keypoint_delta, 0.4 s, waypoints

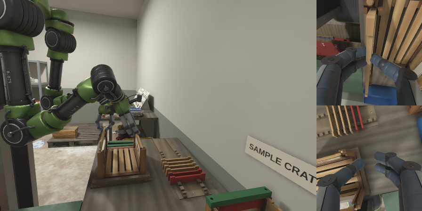R -80 218 588, 45 89 6, 9 2 -100, 18, tips 0 -18 146, 12 17 146, -12 17 146. L -286 310 831, -2 95 -33, 97 9 20, 3, tips 0 9 143, 12 -11 145, -12 -10 145. Base. Camera 490, 1 18 98, 100 -6 0

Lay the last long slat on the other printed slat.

R500500499500500505501500496t500500499i500500500m500500500 L499506500495502502504503504t500477487i500519491m500523487 B500499500
